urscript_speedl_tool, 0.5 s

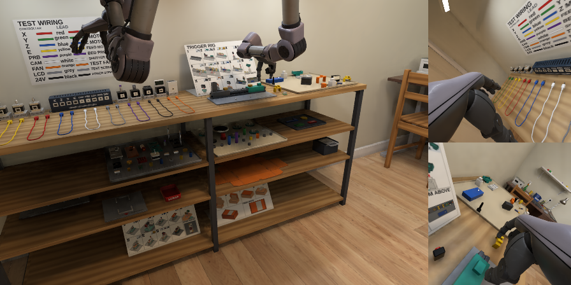R 267 302 1565, -1 100 0, 89 1 46, 45, tips 15 6 124, 24 88 126, 5 44 74, -11 40 66, -27 38 60. L -462 96 1127, -25 97 -4, 97 25 -7, 96, tips 15 12 123, 26 -105 124, 5 -106 125, -16 -106 122, -40 -102 103. Base. Camera 1236, -2 39 92, 100 5 0

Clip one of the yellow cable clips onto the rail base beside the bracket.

speedl(in_tool([-0.032, 0.126, 0.048, -0.01, 0.00, 0.17]), a=5) # right
rq_move(195) # right
set_thumb([0.000, 0.021, -0.001]) # right
set_index([-0.002, -0.023, -0.001]) # right
set_middle([0.000, 0.001, -0.002]) # right
set_ring([0.000, 0.000, 0.000]) # right
set_little([0.000, 0.000, 0.000]) # right
speedl(in_tool([0.000, 0.000, 0.000, 0.00, 0.00, 0.00]), a=5) # left
rq_move(0) # left
set_thumb([0.000, 0.000, 0.000]) # left
set_index([0.000, 0.000, 0.000]) # left
set_middle([0.000, 0.000, 0.000]) # left
set_ring([0.000, 0.000, 0.000]) # left
set_little([0.000, 0.000, 0.000]) # left
set_base([0.000, 0.000, 0.000])
